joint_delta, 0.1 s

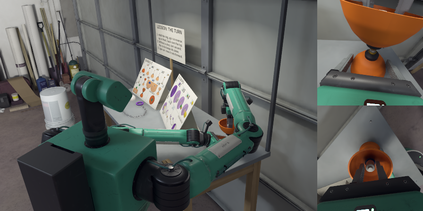R joints 87 18 -75 50 -101 99 93, 785 -189 137, -1 0 -100, -88 -47 1, 34. L joints 66 5 -81 65 -155 21 43, 780 -185 36, 66 -67 -35, -71 -70 -1, 97. Torso joints 600. Base. Camera -468 -586 871, 76 50 -42, 52 -85 -7

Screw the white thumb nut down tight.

R505499488495512496214500 L500500500499502499500498 B500500500
